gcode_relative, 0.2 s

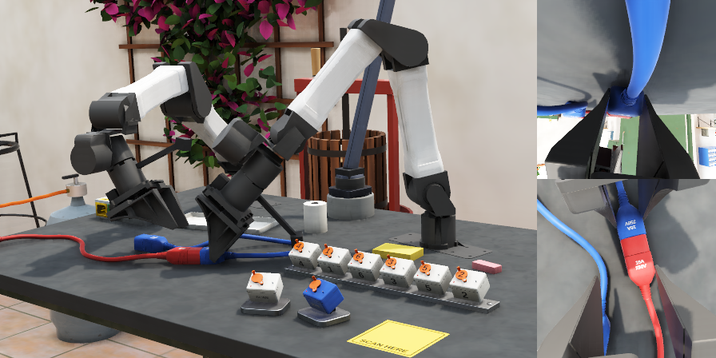R 445 20 70, -18 49 -85, 77 61 19, 58. L 412 96 17, 50 -48 -72, 75 66 8, 33. Camera 1275 1381 445, -60 -78 -19, -79 61 -5

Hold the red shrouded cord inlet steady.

T1 G91 G1 X-0.6 Y-0.6 Z-4.2 A0.0 B0.2 C0.0 S58.0
T2 G91 G1 X-0.4 Y-2.5 Z-0.3 A-0.1 B-0.3 C-2.5 S28.4
